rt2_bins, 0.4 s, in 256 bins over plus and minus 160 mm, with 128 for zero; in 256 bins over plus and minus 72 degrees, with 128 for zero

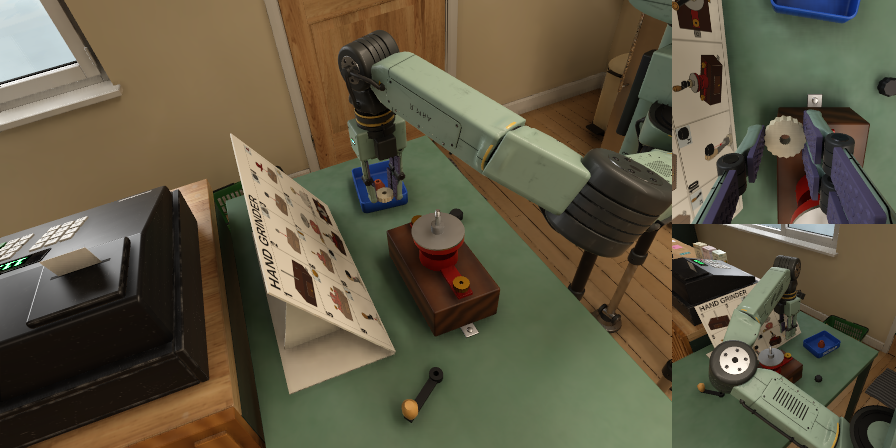R 634 -262 164, 1 0 -100, -98 19 -1, 31. Base. Camera 915 273 672, -23 -69 -69, -87 46 -17

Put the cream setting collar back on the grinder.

0 117 188 168 128 128 128 254 128 128 128
